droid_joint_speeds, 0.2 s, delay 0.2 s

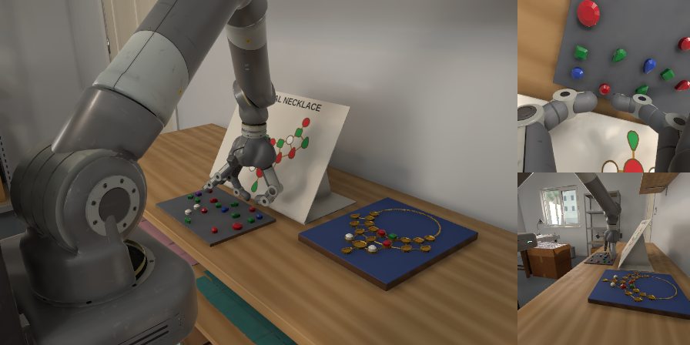R joints -13 44 23 94 -31 52 -76, 568 308 839, -2 6 -100, -26 96 6, 15, tips 0 -20 158, 30 124 157, 0 18 160, -30 125 157. Torso joints 726. Camera -102 -517 1324, 60 71 -36, 76 -65 -3

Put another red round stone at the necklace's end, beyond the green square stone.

[0.00, 0.00, 0.00, 0.00, 0.00, 0.00, 0.00, 0.90, 0.000, 0.000, 0.000, 0.000, 0.000, 0.000, 0.000, 0.000, 0.000, 0.000, 0.000, 0.000, 0.000]
